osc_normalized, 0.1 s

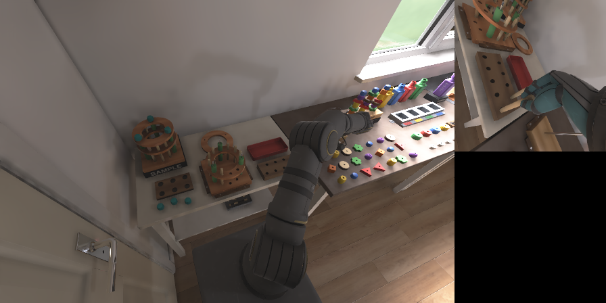R 390 -380 145, 0 0 -100, 87 50 0, 3, tips 13 31 104, 21 45 105, 6 48 105. Base. Camera 12 131 744, 61 -22 -76, -34 -94 0

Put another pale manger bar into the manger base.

[0.004, 0.076, 0.110, 0.000, -0.001, -0.007, 1.00, 0.000, 0.000, 0.000, 0.000, 0.000, 0.000, 0.000, 0.000, 0.000, 0.000, 0.000, 0.000]
